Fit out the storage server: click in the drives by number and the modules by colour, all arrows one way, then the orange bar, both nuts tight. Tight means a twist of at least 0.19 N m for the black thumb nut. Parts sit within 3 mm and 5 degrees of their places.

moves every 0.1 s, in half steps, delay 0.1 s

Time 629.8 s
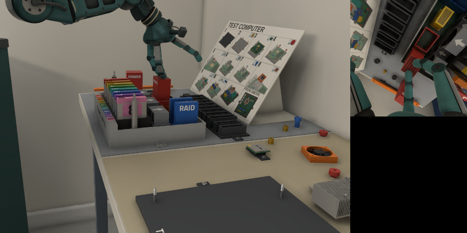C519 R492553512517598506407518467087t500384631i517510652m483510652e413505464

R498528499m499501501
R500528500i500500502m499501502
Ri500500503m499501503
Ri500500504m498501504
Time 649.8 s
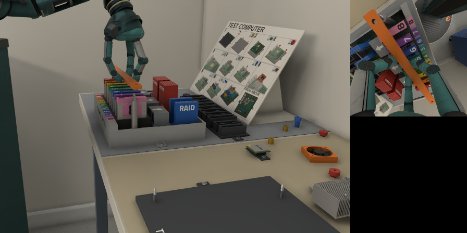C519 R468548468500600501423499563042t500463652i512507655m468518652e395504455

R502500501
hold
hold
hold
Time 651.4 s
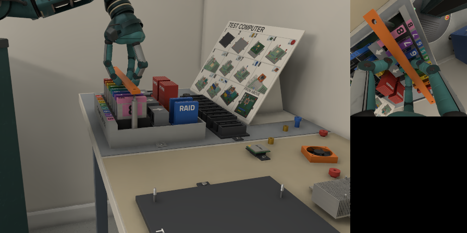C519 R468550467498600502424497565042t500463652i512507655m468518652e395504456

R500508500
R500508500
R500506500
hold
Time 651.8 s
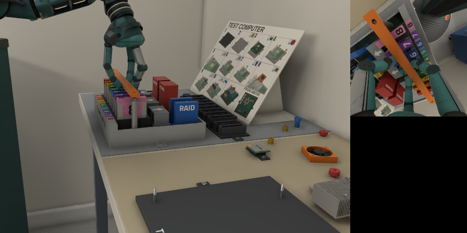C519 R468551467498600502424497565042t500463652i512507655m468518652e394504456

hold
hold
R500506500
R500510500
R500510500
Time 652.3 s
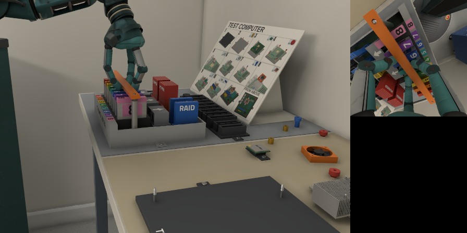C519 R468553467498600502424497565042t500463652i512507655m468518652e394504456

R500506500
Rt500500501m499500500
R500502500t500500502
Rt500500503
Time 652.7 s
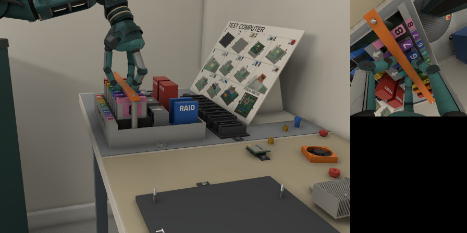C519 R468554468498600502424498565042t500464652i512507655m467519652e394504456

Rm501499500
Rt500488501i506504500m494503500
Rt500485500m490506500
Rt500488499
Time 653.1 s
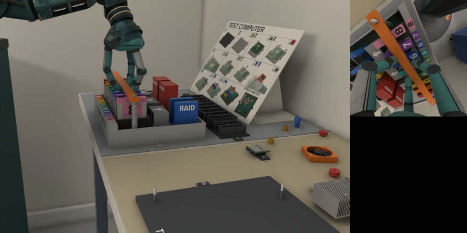C519 R468553468498600502424498565044t500463653i515508655m467519652e394504455

Rt500487499i504502501m488507501
Rt500486499i504502501m487508501
Rt500483500i503502502
Rt500478501
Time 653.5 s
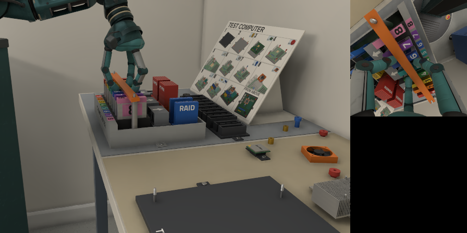C519 R468554468498600502424497564050t500461650i519511656m466520651e394504455

Rt500477501i499500501m487508501
Rt500481501i497498500m491505501
Rt500494502i497498499m499501501
Rt500506504m505497502
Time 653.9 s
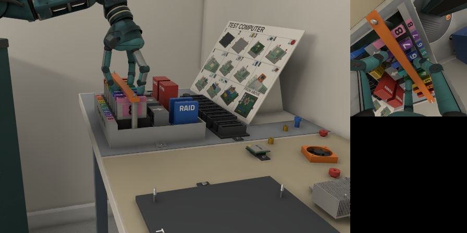C519 R468553467498600502424498565072t500439651i518510657m455526652e394504455

Rt500507503m507496502
Rt500504502
Rt500502501m505497501
R502504501m504498501
R506502502498500504500t500502501m504499501
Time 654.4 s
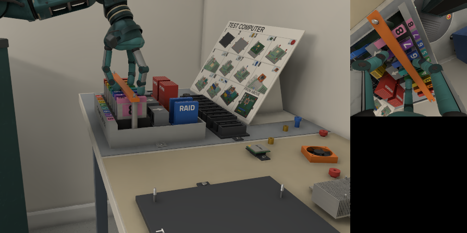C519 R468553467499600502424498565068t500441655i517510656m457525654e394504455

Rt500501500m503499501
Rt500499500m502500501
Rm501502501
Rt500498500m500502501
Rt500498501m499503501
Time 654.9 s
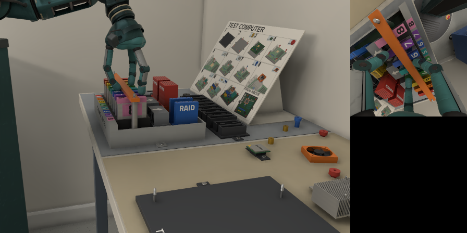C519 R468552468498600502424497565067t500442655i517510656m459524655e395504456

Rm498504501
R502504505t500500497i506503497m507496497
R505492524499496502500t500506497m512493497
R509482547499490502500t500510497m515491497
R514480575499482502500t500497499m512493499
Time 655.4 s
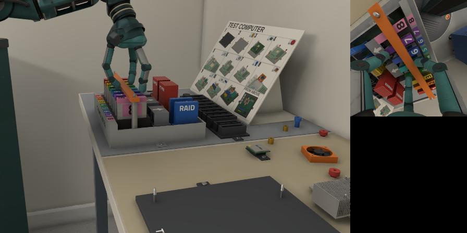C519 R469551471498600502422497563061t500445653i521512653m467519653e396504456

R515488595501478503500t500501500i497498498m505497499
R515496604502476501500t500510499i488493494m510494496
R517500605502476501500t500507500i501501500m502499500
R517500605501476503500t500508500
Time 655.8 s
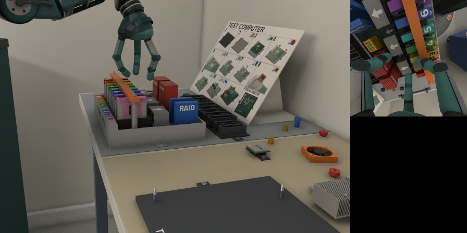C519 R472549491497600501413497549044t500452652i516509650m479512651e406505460

R515500604501476503500t500509500m498501502
R516500602502476501500t500512500
R518500603502476501500t500512500
R515498604504476502500t500512500
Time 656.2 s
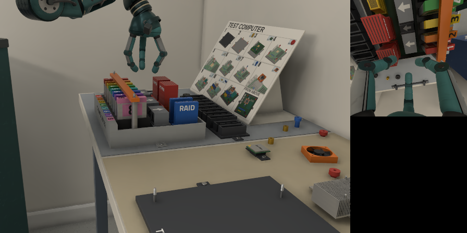C519 R476549514495600500406495533043t500463653i522513652m477513652e417504470

R515500604504476502500t500505498i492495497m508495497
R518504603502476501500t500512495i482490491m518489491
R517512600502476501500t500501500i501500500m499500500
R514536590502480501500t500506499i497498499m503498499
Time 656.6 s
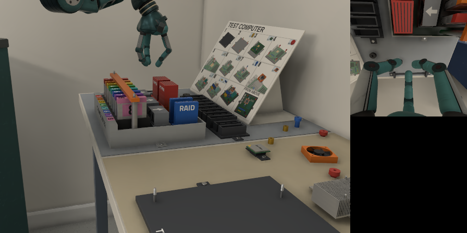C519 R480550537494600500401494515018t500476649i512507648m488507648e426500485

R512560574502484501500t500498503i511506505m489506505
R507578546502488501500
R504586521
R502574505503498499500
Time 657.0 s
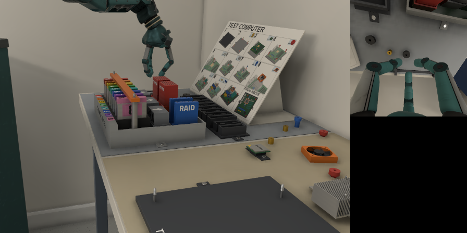C519 R481564551493600499400493503032t500474652i521512652m479512652e432493497

R500550500
R499526497
hold
hold
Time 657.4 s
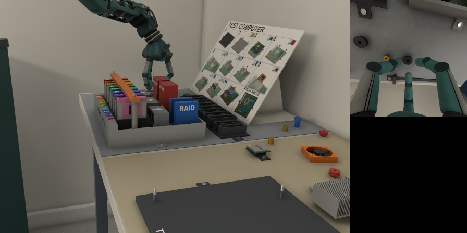C519 R482573551493600500400493503035t500474653i522513653m478513653e434491500

hold
hold
R503518497
R505534498
R504532500
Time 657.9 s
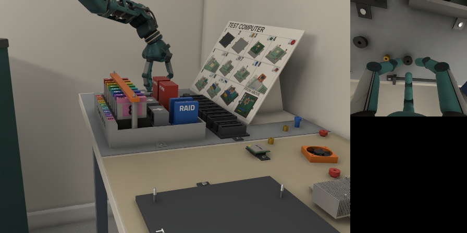C519 R482574551493600500400493503035t500474653i522513653m478513653e434491500

R500522500
R500512500
hold
R498500499
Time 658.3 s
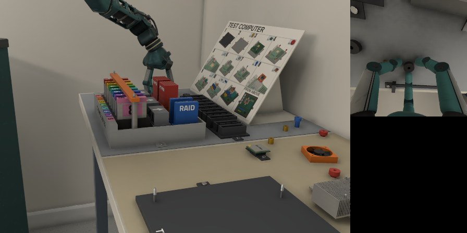C519 R482580551493600500400493503035t500474652i522513653m478513653e437488504

hold
hold
Rt500503500i497499500m503498500
Rt500505500i496497500m505497500
Rt500505500i495497500
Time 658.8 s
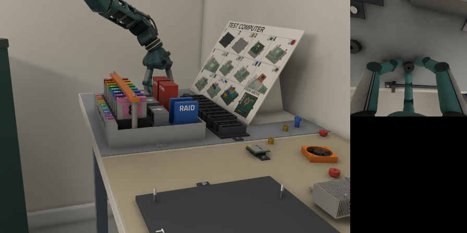C519 R482580551493600500400493503034t500475653i522513653m478513653e436488503

Rt500505500i495497500m505497500
Rt500505500i495497500m505497500
Rt500505500i495497500m505497500
Rt500505498i493496497m507496497
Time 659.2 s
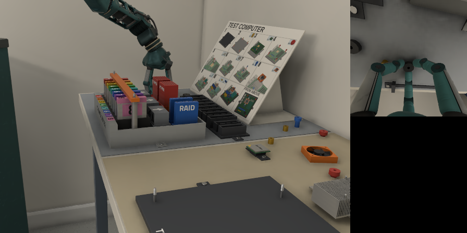C519 R482580551493600500400493503022t500481653i517510653m483510653e436488503

Rt500512494i484490490m517490490
Rt500520488i475486482m525485482
Rt500521488i474485482m526485481
Ri476486483m525486482
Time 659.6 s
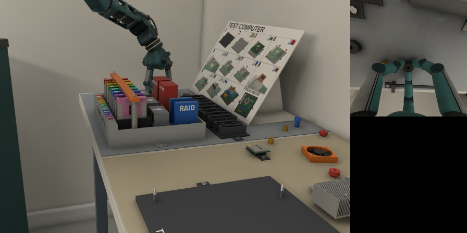C519 R482580550493600500400493503018t500482653i515509652m485509652e436488503

Ri476486484m524486483
hold
Rm524486484
hold
R502496501
R502478501
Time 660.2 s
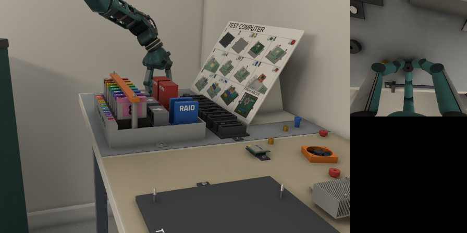C519 R482580550493600500400493503018t500482652i515508652m485508652e436488503

R501454498
R499424497
R498402499
R497394503500492500500
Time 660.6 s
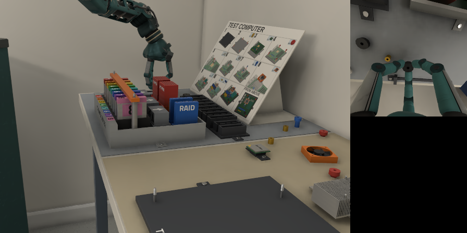C519 R482570550493600500400493503018t500482652i515508652m485508652e433492498

R495396507500480500500
R493412512501458498500i477485484m523485484
R488434519502438496500i477485484m523485484
R485458520502428496500i477485484m523485484
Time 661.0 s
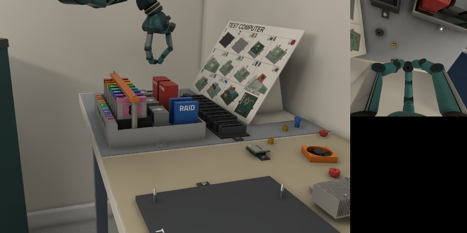C519 R481548552494600500401494487018t500482652i515508652m485508652e430495495

R487476521502428496500i477485484m523485484
R490490518501440498500i477485484m523485484
R492498514501456498500i477485484m523485484
R497500507501476498500t500522488i477485484m523485484
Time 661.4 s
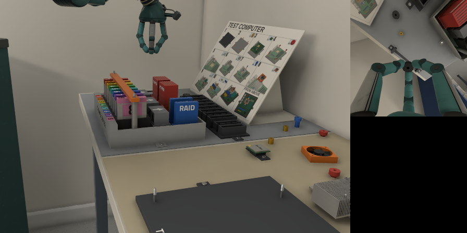C519 R478542556497600499420497441018t500482652i515508652m485508652e429496493

Ri477485484m523485484
Ri477485484m523484484
Ri477485484m523484484
Ri478484484m523484484
Ri478484484m523484484 B493500501
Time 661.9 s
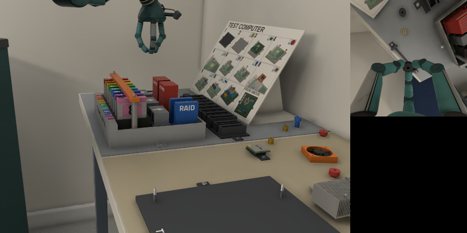C519 R478542557498600499426498432018t500482652i515508652m485508652e429496492

Ri478484484m523484484 B480500502
Ri478484484m522484484 B467500503
Ri478484484m522484484 B455500503
Ri478484484m522484484 B447500504
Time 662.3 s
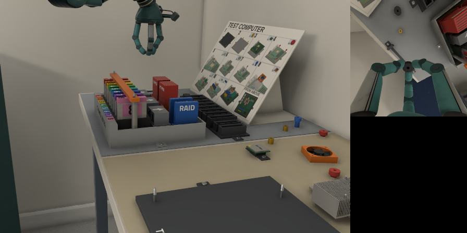C519 R475543552498600498427497432018t500482652i515508652m485508652e426496485

Ri478484484m522484484 B440500505
Ri478484484m522484484 B438500506
Ri478484484m522484484 B440500505
Ri478484484m522484484 B444500505
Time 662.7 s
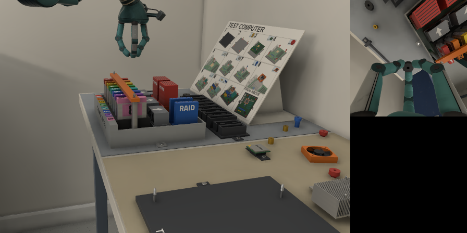C519 R464542528498600499427498431018t500482652i515508652m485508652e417496462

Ri478484484m522484484 B451500505
Ri478484484m522484484 B461500504
Ri478484484m522483484 B474500502
Rt500522487i478484484m522483484 B487500501
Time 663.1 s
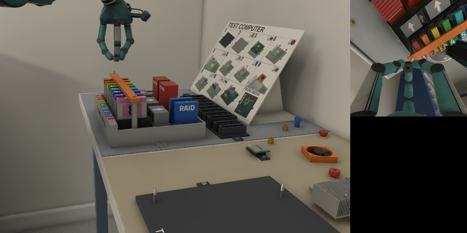C519 R455542508498600499428498430018t500482652i515508652m485508652e408496442

Ri478483484m522483484
Ri478483484m522483484
Ri478483485m522483485
Ri479483484m522483484
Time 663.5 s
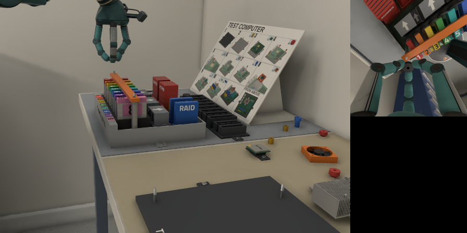C519 R454542506498600499429498430018t500482652i515508652m485509652e407496439

Ri479483484m522483484
Ri479483484m522483484
Ri479483484m522483484
Ri479483484m522483484
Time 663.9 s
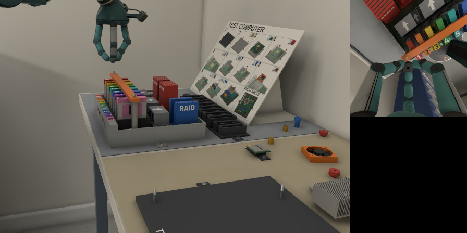C519 R454542505498600499429498430018t500482652i515508652m485509652e407496439

Ri479483484m522483484
Ri479483485m522483484
R500498500i479483485m521483484
R503498503i479483485m521483484
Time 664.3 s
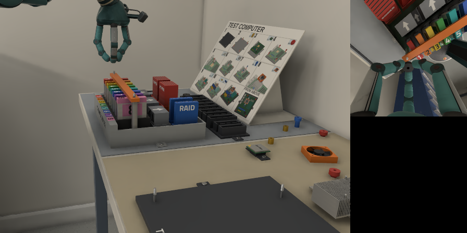C519 R454542506498600499429498430018t500482652i515508652m485509652e407496439

Ri479483485m521483484
Ri479483485m521483485
Ri479483485m521483485
Ri479483485m521483485
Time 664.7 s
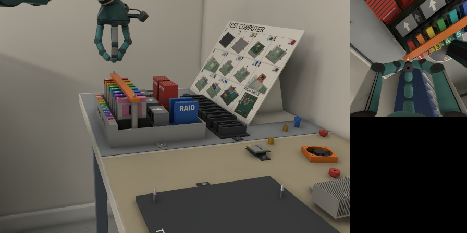C519 R454542506498600499429498430018t500482652i515508652m485509652e408496440

Ri479483485m521483485
Ri479483485m521482485
Ri479483485m521482485
Ri479483485m521482485
Ri479483485m521482485
Ri479483485m521482485
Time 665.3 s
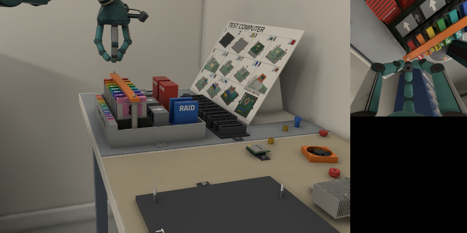C519 R454542506498600499429498430018t500482652i515508652m485509652e408496440

R500500500i479483485m521482485
R502510501497500501500i479483485m521482485
R502522501497498503500i480483485m521482485
R502528501i480483485m521482485
R500524500i480483485m521482485
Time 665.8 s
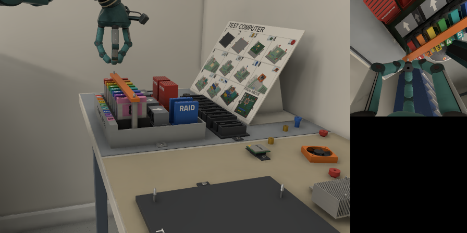C519 R454544506497600497429496430018t500482652i515508652m485509652e408495441

R500518500i480483485m521482485
R500516500i480483485m521482485
R500514500i480483485m521482485
R500512500i480483485m521482485
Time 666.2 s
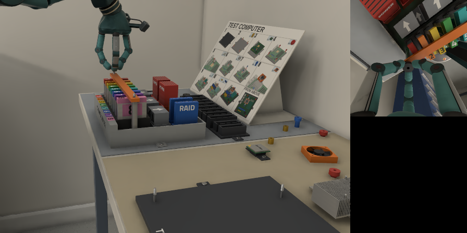C519 R454549506497600497429496430018t500482652i515509652m485509652e408495440

R500508500i480483485m521482485
Ri479482485m521482484
Ri479482485m521482485
Ri480482485m521482485
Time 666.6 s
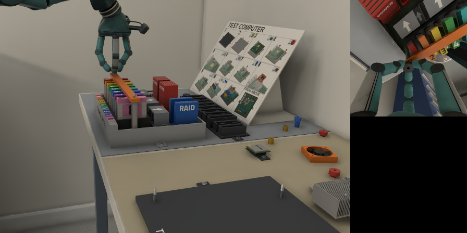C519 R454550506497600497429496429018t500482652i515509652m485509652e408495440

R500506500499502502500i480483485m521482485
R500506500499534502500i480483485m520482485
R500506500499580502500i481483486m520482485
R500506500497606501500i481483486m520482485
R500506500497614503500i480483486m520482485
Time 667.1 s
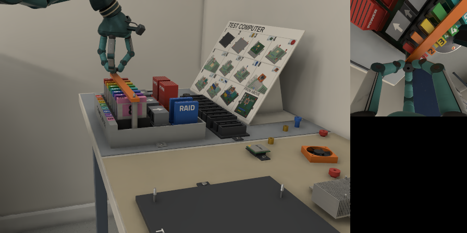C519 R454550506495600499408495461018t500482651i515509652m485509652e408495442

R502506501498614504500i480482485m521482484
R503506499500614504500i480482485m521482484
R503506499502614505500t500522488i479482485m521482484
R503506499501614507500i479482485m521482484
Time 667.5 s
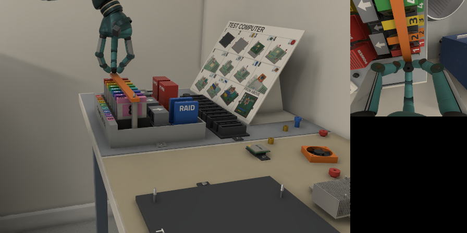C519 R454550507493600505410492542018t500482651i515509652m485509652e411488452

R503506499500614504500i479482485m522481484
R501506498499614502500i479482485m522481484
R501506498499614502500i479482484m521482484
R501506498501614503500i479482485m521482484
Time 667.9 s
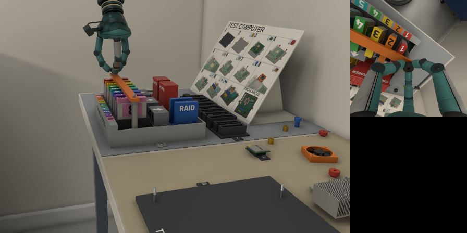C519 R454550507498599511471489595018t500482651i515509652m485509652e417478461

R501506498501614503500i479482485m521482484
R501506498499614502500i479482485m521482484
R500506500499616502500i479482485m521482484
R500506500499614502500i479482485m521482484
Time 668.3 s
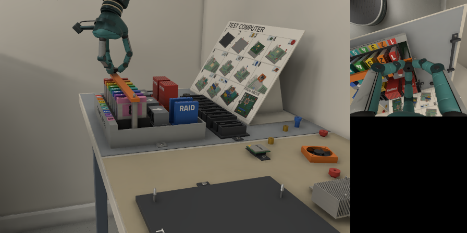C519 R454550507506599509552489585018t500482651i515509652m485509652e425470465

R500506500501614503500i479482485m521482484
R500506500502614501500i479482485m521482484
R500506500502614501500i479482485m521482484
R500506500502614501500i479482485m521482484
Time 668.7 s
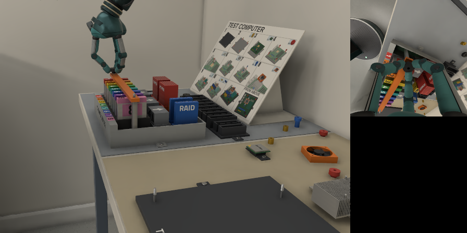C519 R454550507511599502598489518018t500482651i515509652m485509652e426474459

R500506500500614500500i479482485m521482484
R502506501500614500500i479482485m521481484
R502506501502616501500i479482485m521481484
R502506501502614501500i479482485m521481484
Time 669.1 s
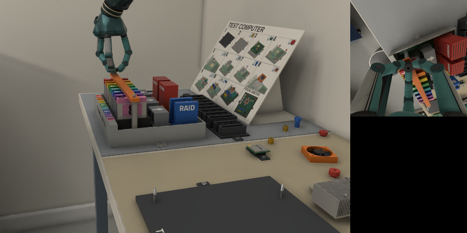C519 R454550507509599493578489439018t500482651i515509652m485509652e422484450

R502506501500614500500i479482485m521481484
R502506501501614498500i480482485m521481484
R502506501501612498500i480482485m521481484
R502506501500612500500i479482485m521481484
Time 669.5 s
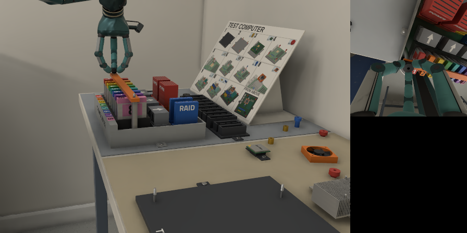C519 R455550507501599489506489401018t500482651i515509652m485509652e416491444

R502506501500580500500i479482485m521481484
R502506501501536498500i479482485m521481484
Ri479482485m521481484
Ri479482485m522481484
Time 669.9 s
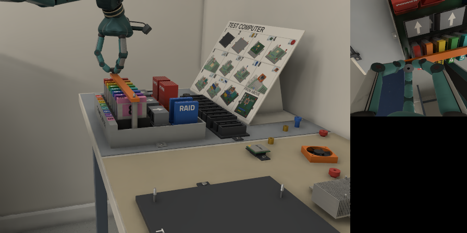C519 R455550507496600491461490409018t500483651i515509652m485509652e412493442

Rt500520490i480485487m521485486
Rt500509496i491492495m509492495
R502506501497498501500t500499500i500500501m500500501
R502506501497492501500t500499500i501500500m499500500
R502504501500486500500t500498500i501501500m499500500
